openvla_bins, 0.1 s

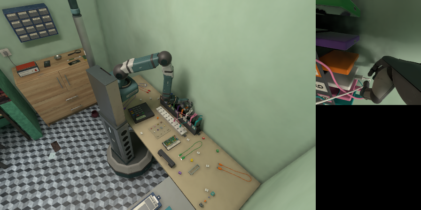R 275 37 1416, 60 80 1, 76 -58 30, 8, tips 18 31 107, 18 64 108, 6 44 74. Base. Camera 1249, 1 -69 -73

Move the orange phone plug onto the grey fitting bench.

127 126 127 128 128 128 23 128 128 128 128 128 128 128 128 128 128 128 128
